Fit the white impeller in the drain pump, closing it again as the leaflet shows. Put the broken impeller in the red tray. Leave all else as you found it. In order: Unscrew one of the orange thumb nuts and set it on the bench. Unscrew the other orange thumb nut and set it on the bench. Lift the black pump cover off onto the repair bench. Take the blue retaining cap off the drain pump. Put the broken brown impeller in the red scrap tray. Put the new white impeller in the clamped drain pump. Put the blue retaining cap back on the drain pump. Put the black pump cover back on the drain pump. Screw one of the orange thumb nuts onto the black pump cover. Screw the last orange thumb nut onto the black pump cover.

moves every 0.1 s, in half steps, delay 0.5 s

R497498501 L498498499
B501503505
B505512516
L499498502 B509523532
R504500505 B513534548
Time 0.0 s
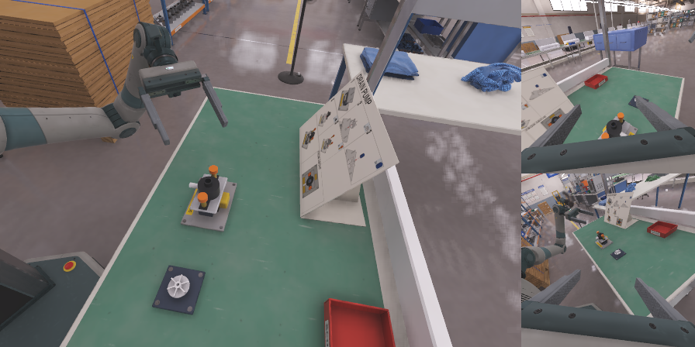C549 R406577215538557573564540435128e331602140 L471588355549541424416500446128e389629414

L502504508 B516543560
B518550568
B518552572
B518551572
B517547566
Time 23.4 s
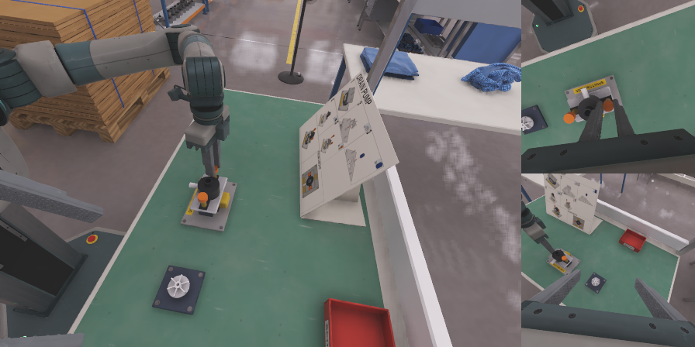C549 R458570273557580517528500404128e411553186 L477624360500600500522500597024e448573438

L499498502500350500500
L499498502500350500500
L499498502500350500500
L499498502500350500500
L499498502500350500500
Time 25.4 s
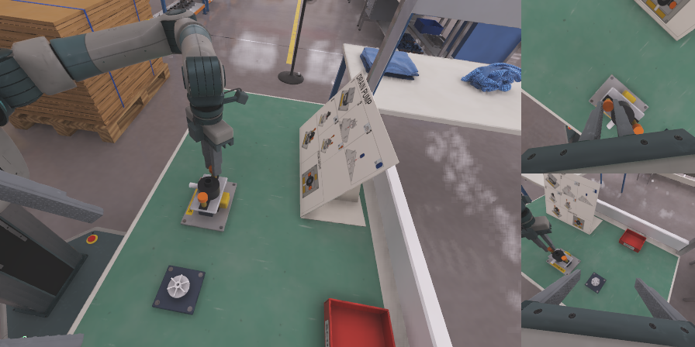C549 R457570273557580517528500404128e411553186 L477624360500600500573500431024e446564439

L496498500
hold
hold
hold
hold
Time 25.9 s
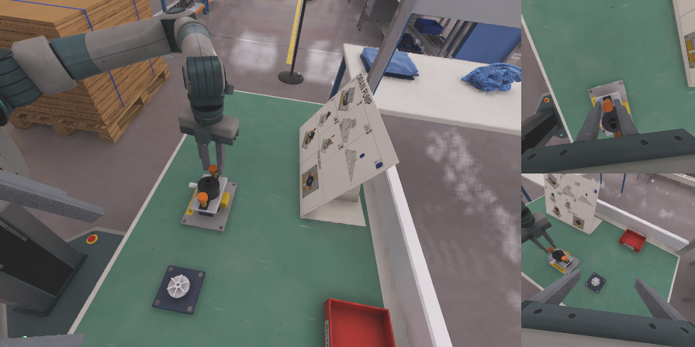C549 R458570273557580517528500404128e411553186 L477624360500600500596500473032e446563439

L498498499500532500500
L498498499500568500500e502498497
L498498499500606500500
L498498499500628500500
L498498499500640500500
L500498500500646500500
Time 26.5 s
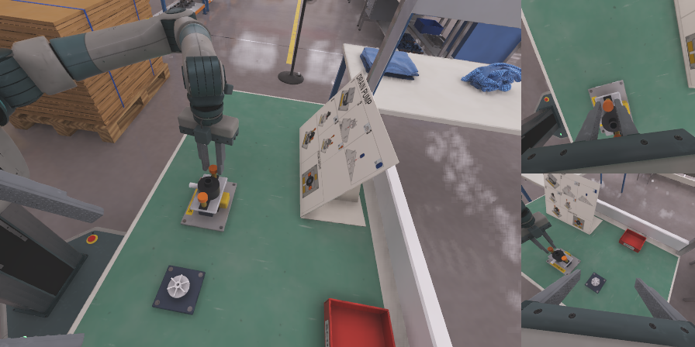C549 R458570273557580517528500404128e411553186 L477624360500600500596500473032e446563439

L499498502501648498500
L499498502501648498500e502512501
L497498501500648500500
L497498501500648500500
L498498499500648500500
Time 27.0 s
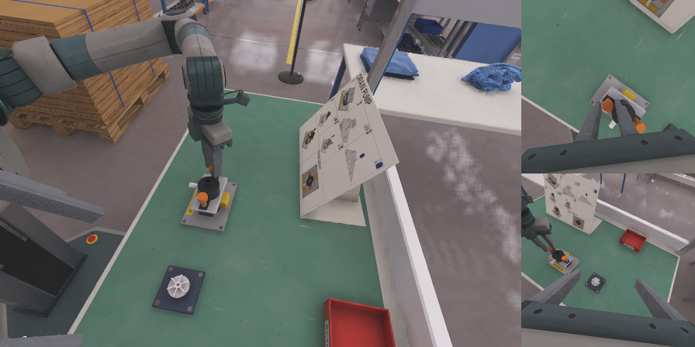C549 R458570273557580517528500404128e411553186 L477624360500600500550500413032e446564438

L498498499500650500500e503508495
L498500499500650500500
L498498499500648500500
L498498499500648500500
L497498501500648500500
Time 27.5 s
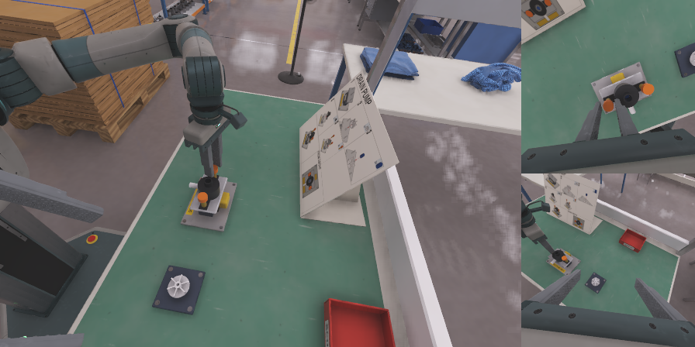C549 R458570273557580517528500404128e411553186 L477623360500600500450500413032e447567438

L497498501500648500500e503510499
L497498501500648500500
L498498499500648500500
L497500501502648501500
L498498499502650501500e504506493
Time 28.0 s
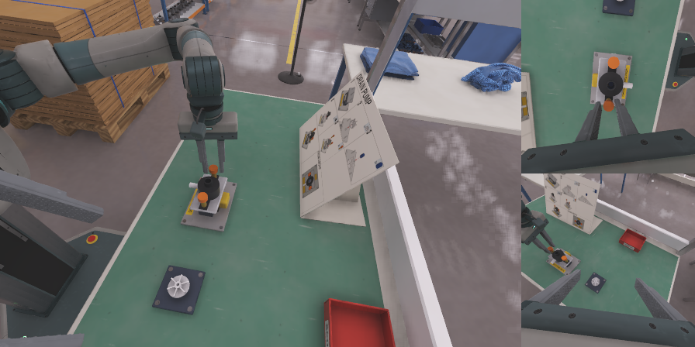C549 R458570273557580517528500404128e411553186 L477623360501600500400501500032e447569438

L498498499500650500500
L498498499500648500500
L498496499500646500500
L497498501501634498500
L497500501501616498500e503502495
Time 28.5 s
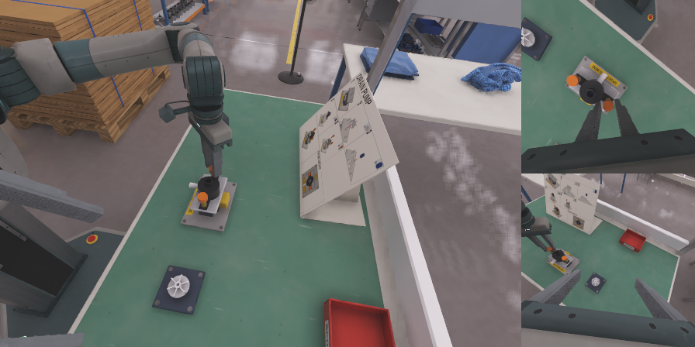C549 R458570273557580517528500404128e411552186 L477624360500600500450500586032e447571438

L497498501500584500500
L498498499500552500500
L498498499500526500500
hold
hold
